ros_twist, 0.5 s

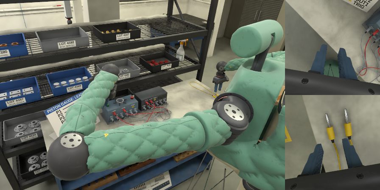R 337 -683 56, -7 3 -100, 38 92 0, 39. L 654 303 311, 25 5 -97, 18 -98 0, 23. Camera -20 901 957, 49 -68 -55, -80 -60 3

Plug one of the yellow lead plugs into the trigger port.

right_twist: {linear: {x: -0.005, y: 0.001, z: -0.023}, angular: {x: 0.09, y: 0.20, z: 0.00}}
right_gripper: {position: 0.027}
left_twist: {linear: {x: -0.001, y: 0.001, z: 0.000}, angular: {x: 0.00, y: 0.00, z: 0.00}}
left_gripper: {position: 0.023}
